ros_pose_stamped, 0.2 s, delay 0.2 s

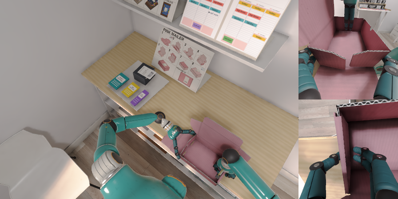R 422 -122 34, 0 -8 -100, 1 100 -8, 23, tips 0 -21 145, 12 20 147, -12 20 147. L 423 101 43, -2 -93 -37, -100 1 1, 126, tips 0 90 136, 12 -88 137, -12 -87 139. Base. Camera 33 -82 1190, 36 42 -84, 66 -75 -9
right_pose: {position: {x: 0.4219, y: -0.1218, z: 0.0344}, orientation: {x: -0.007, y: -0.999, z: 0.038, w: 0.001}}
right_gripper: {position: 0.0234}
right_thumb: {thumb_x: 0.0000, thumb_y: -0.0206, thumb_z: 0.1451}
right_index: {index_x: 0.0115, index_y: 0.0200, index_z: 0.1466}
right_middle: {middle_x: -0.0115, middle_y: 0.0199, middle_z: 0.1466}
left_pose: {position: {x: 0.4233, y: 0.1005, z: 0.0427}, orientation: {x: 0.582, y: -0.587, z: 0.392, w: 0.403}}
left_gripper: {position: 0.1261}
left_thumb: {thumb_x: 0.0000, thumb_y: 0.0899, thumb_z: 0.1362}
left_index: {index_x: 0.0115, index_y: -0.0880, index_z: 0.1374}
left_middle: {middle_x: -0.0115, middle_y: -0.0866, middle_z: 0.1392}
base: {forward: 0.0000, left: 0.0000, turn_left: 0.000}

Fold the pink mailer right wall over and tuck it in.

right_pose: {position: {x: 0.4215, y: -0.1329, z: 0.0801}, orientation: {x: -0.008, y: -0.998, z: -0.054, w: 0.004}}
right_gripper: {position: 0.0318}
right_thumb: {thumb_x: 0.0000, thumb_y: -0.0255, thumb_z: 0.1451}
right_index: {index_x: 0.0115, index_y: 0.0240, index_z: 0.1466}
right_middle: {middle_x: -0.0115, middle_y: 0.0239, middle_z: 0.1466}
left_pose: {position: {x: 0.4234, y: 0.1004, z: 0.0427}, orientation: {x: 0.583, y: -0.587, z: 0.392, w: 0.403}}
left_thumb: {thumb_x: 0.0000, thumb_y: 0.0888, thumb_z: 0.1364}
left_index: {index_x: 0.0115, index_y: -0.0876, index_z: 0.1382}
left_middle: {middle_x: -0.0115, middle_y: -0.0858, middle_z: 0.1397}
base: {forward: -0.0001, left: 0.0000, turn_left: 0.000}
